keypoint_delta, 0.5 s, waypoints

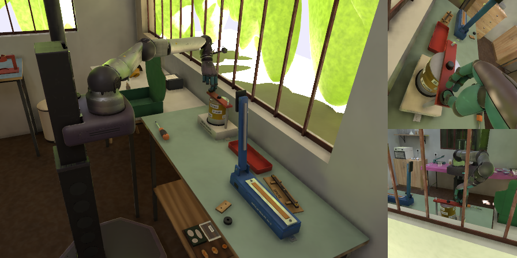R 113 597 1481, 2 100 -1, 21 -1 -98, 8, tips 21 43 120, 24 66 125, 6 67 125, -10 42 60, -21 40 55. Base. Camera 803, 2 50 87, 100 -3 0

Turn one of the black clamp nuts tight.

R500506502488500543506501464t492470504i500508500m500507500r500499505l500500503
